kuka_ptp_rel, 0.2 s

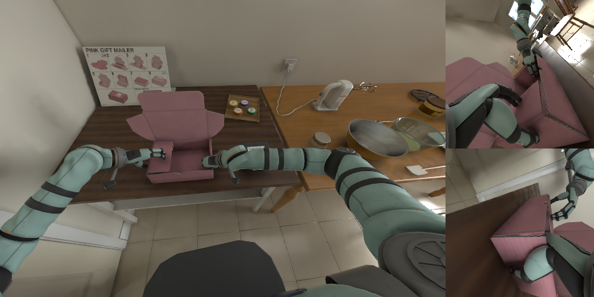R joints 58 44 -71 105 42 -49 13, 501 -45 21, 49 -11 -86, 20 98 -1, 4, tips 11 29 104, 16 45 104, 4 46 105. L joints 30 47 -22 102 100 -61 -33, 508 171 80, 25 -24 -94, -29 91 -31, 60, tips 12 -3 104, 18 -76 105, 3 -76 105. Torso joints 215. Base. Head -11 43. Camera 154 -15 580, 59 -14 -79, -19 -98 3

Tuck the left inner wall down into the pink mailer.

R: GRIP(0.0)
L: PTP_REL {A1 1.44, A2 -0.27, A3 -1.72, A4 -0.64, A5 -2.91, A6 -1.18, A7 -2.04}
L: GRIP(55.1)
L: SET_thumb({thumb_x -0.1, thumb_y 1.7, thumb_z 0.0})
L: SET_index({index_x 0.0, index_y 2.8, index_z -0.1})
L: SET_middle({middle_x 0.0, middle_y 1.3, middle_z 0.0})
